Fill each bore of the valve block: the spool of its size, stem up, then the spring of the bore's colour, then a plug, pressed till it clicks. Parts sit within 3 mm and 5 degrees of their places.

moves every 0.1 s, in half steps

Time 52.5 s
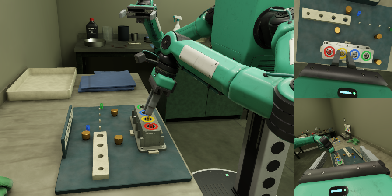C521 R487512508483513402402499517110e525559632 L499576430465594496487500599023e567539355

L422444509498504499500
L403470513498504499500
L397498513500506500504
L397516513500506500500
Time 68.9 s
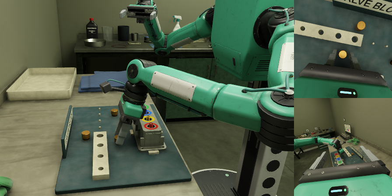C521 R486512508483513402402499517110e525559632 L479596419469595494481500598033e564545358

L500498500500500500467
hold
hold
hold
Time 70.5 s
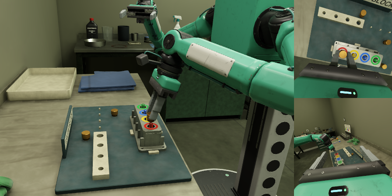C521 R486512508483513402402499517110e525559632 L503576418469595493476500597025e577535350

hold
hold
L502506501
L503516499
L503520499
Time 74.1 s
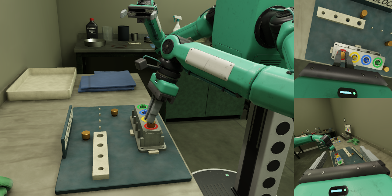C521 R487512509483513402402499517110e525559631 L501579418467594492476500597013e577537350

L502500501
L503478503e491486501
L502456511500502500508
L503438537499508502500
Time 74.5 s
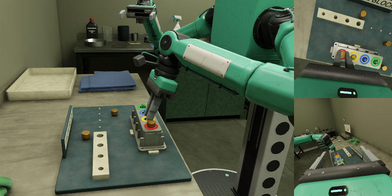C521 R486512508483513402402499517110e525559631 L501575419469595492477500597020e576535350

L500436568500516500507
L498458591500522500500
L496484601500524500506
L499504604500526500500
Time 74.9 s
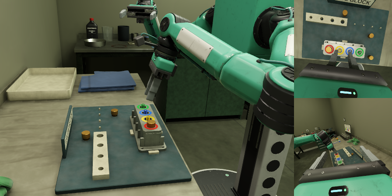C521 R486512508482513402402499517110e525559632 L501566433468595496489500599033e560536357

L499514606500530500507e420520555
L499524604500530500500
L499532600500530500500
L500542596501528498500
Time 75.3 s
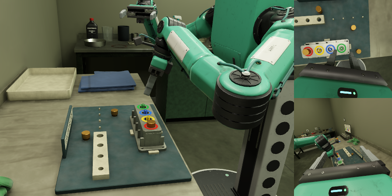C521 R486512509483513402402499517110e525559632 L500571458468595503512501599040e544541369

L499548594501526498500
L500554579500522500500
L503558567502518501500
L504550542502510501500
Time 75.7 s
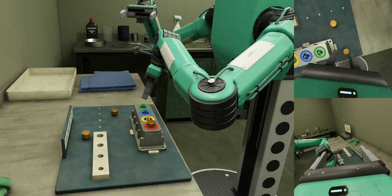C521 R486512509483513402402499517110e525559632 L500582475470595508528500596040e536549381

L501536520
L502520505
hold
hold
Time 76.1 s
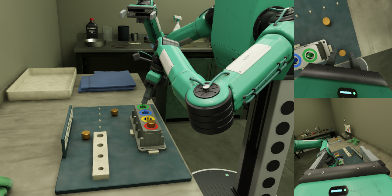C521 R486512509483513402402499517110e525559632 L500588478470595509530500596040e536552383

hold
hold
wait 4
L501516496
L503534497
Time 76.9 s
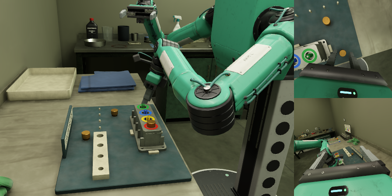C521 R486512509483513402402499517110e525559632 L500590478470595509530500596040e536553383

L503538499500502500500
L503530499
L503518499
hold
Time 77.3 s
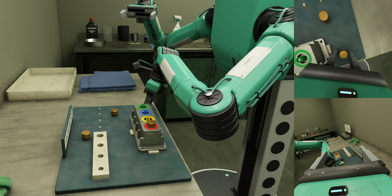C521 R486512509483513402402499517110e525559632 L500596478470595509530500595040e539556382

hold
L500498500500500500460
hold
hold
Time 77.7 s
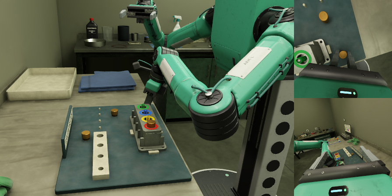C521 R486512509483513402402499517110e525559632 L500596478470595509530500595025e539556383

hold
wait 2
L503476497e494486498
L503452493500498500500e489472496
L502430477500490500500e493464485
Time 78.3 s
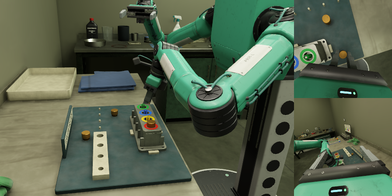C521 R486512509483513402402499517110e525559632 L500589477470595509529500596025e538553382

L502420456500484500500e503460474
L504422433500478500500e518456458
L503436418500476500500
L503452407500472500500
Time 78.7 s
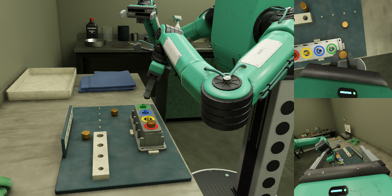C521 R486512509483513402402499517110e525559632 L500575462469595505514500599025e541545374

L503464401500472500500
L504478397500472500500
L505490395500474500500
L505504401499478502500
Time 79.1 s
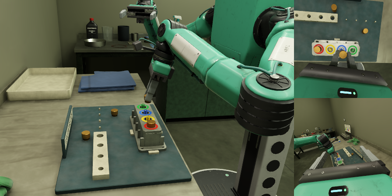C521 R486512509483513402402499517110e525559632 L500571440469595499494499600025e556540361

L504514416497484501500
L501522445498490499500
L500524470500494500500
L502516490
